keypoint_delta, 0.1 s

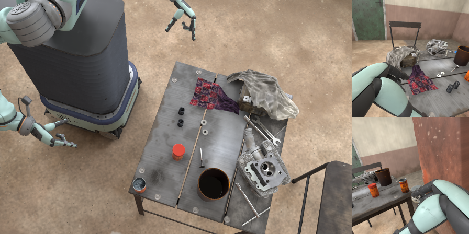R -275 1092 378, 80 50 32, 42 -10 -90, 60, tips 13 -11 103, 13 88 104, 5 37 62. L 84 1025 733, -26 66 -70, -96 -10 26, 60, tips 13 11 103, 13 -88 104, 5 -37 64. Camera 1198, 6 92 38, 100 -6 0

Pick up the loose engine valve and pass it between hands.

R505500498500500497498501506t500504501i500495500m500500501 L500500500505501499496500501t500500500i500499500m501501498
